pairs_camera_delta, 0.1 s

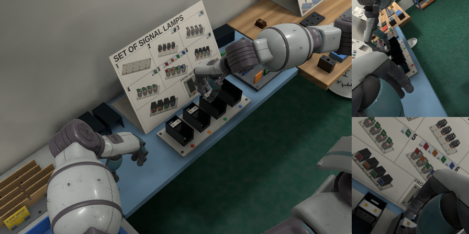R 111 -84 1454, 6 64 77, -69 -52 50, 11, tips 22 40 153, 30 72 154, 6 72 155. L -137 143 1174, 0 62 79, -72 55 -43, 62, tips 21 -16 153, 30 -99 155, 5 -99 155. Base. Camera 1173, 0 -62 -78

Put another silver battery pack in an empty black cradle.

R: position x=+0 y=+3 z=+4 grip=-11 thumb thumb_x=+1 thumb_y=+13 thumb_z=-4 index index_x=+0 index_y=-7 index_z=-2 middle middle_x=+0 middle_y=-6 middle_z=-2 | L: position x=+0 y=+0 z=+0 grip=+1 thumb thumb_x=+0 thumb_y=+0 thumb_z=+0 index index_x=+0 index_y=+0 index_z=+0 middle middle_x=+0 middle_y=+0 middle_z=+0 | base forward=+0 left=+0 turn_left=+0.0
